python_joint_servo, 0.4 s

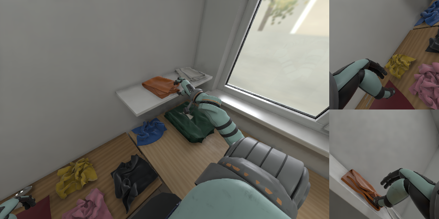R joints -12 40 29 138 34 -50 42, 406 -431 1245, 82 -14 -56, 55 -10 83, 34, tips 12 16 105, 18 63 106, 3 62 106. L joints 41 81 -58 137 59 -71 86, 373 241 1054, 0 0 -100, -98 20 0, 36, tips 13 -15 104, 17 -64 105, 3 -63 105. Torso joints 391. Base. Head -40 40. Camera 63 -55 1532, 58 -49 -65, -64 -77 1
right.servo_j([-0.201, 0.705, 0.498, 2.413, 0.586, -0.876, 0.730])
right.gripper.move(0.034)
right.move_thumb(0.012, 0.016, 0.105)
right.move_index(0.018, 0.063, 0.106)
right.move_middle(0.003, 0.062, 0.106)
left.servo_j([0.720, 1.414, -1.007, 2.394, 1.025, -1.242, 1.506])
left.gripper.move(0.036)
left.move_thumb(0.013, -0.015, 0.104)
left.move_index(0.017, -0.064, 0.105)
left.move_middle(0.003, -0.063, 0.105)
torso.move(0.391)
base.move(0.000, 0.000, 0.000)
head.move(-0.699, 0.700)

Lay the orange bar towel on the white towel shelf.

right.servo_j([-0.157, 0.812, 0.512, 2.413, 0.722, -1.069, 0.835])
right.move_thumb(0.013, 0.016, 0.105)
right.move_middle(0.003, 0.063, 0.106)
left.move_middle(0.003, -0.064, 0.105)
head.move(-0.697, 0.700)
